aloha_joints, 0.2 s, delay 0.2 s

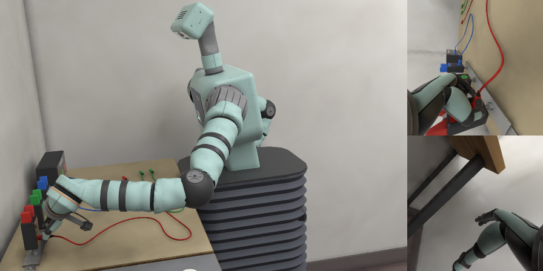R joints -55 19 -23 106 -85 -57 150, 64 -336 622, 31 -27 -91, 70 -58 42, 81, tips 13 -10 103, 18 89 104, 3 90 105. L joints 36 58 -17 80 116 -70 -81, 591 347 847, 58 0 -81, 0 100 0, 1, tips 17 -29 91, 15 -49 92, 6 -37 53. Torso joints 205. Base. Camera 345 1391 1358, -17 -95 -26, -98 19 -5
[0.634, 1.018, -0.292, 1.400, 2.032, -1.223, -1.406, 0.02, 0.017, -0.029, 0.091, 0.015, -0.049, 0.092, 0.006, -0.037, 0.053, -0.967, 0.333, -0.401, 1.848, -1.487, -0.994, 2.616, 1.00, 0.013, -0.010, 0.103, 0.018, 0.089, 0.104, 0.003, 0.090, 0.105, 0.205, 0.000, 0.000, 0.000]

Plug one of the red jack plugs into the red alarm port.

[0.634, 1.019, -0.292, 1.399, 2.032, -1.223, -1.404, 0.04, 0.017, -0.027, 0.091, 0.015, -0.051, 0.093, 0.006, -0.038, 0.053, -0.967, 0.333, -0.401, 1.848, -1.487, -0.994, 2.615, 1.00, 0.013, -0.010, 0.103, 0.018, 0.089, 0.104, 0.003, 0.090, 0.105, 0.205, 0.000, 0.000, 0.000]
